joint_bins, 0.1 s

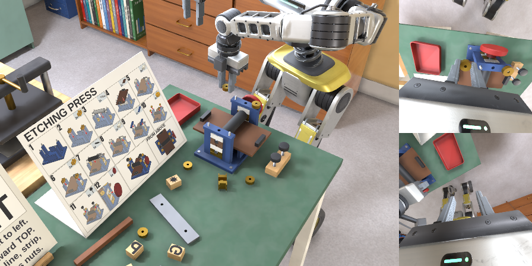R joints 131 49 -102 118 -57 95 -112, 335 -176 1122, 0 0 -100, -1 -100 0, 48. L joints 113 14 -108 107 -71 73 94, 359 3 979, -1 0 -100, -13 99 0, 25. Torso joints 408. Base. Camera 1111 743 1761, -48 -55 -68, -75 66 0

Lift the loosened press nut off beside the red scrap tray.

128 128 128 128 128 128 128 112 119 122 129 123 120 128 90 0 128 128 128 128
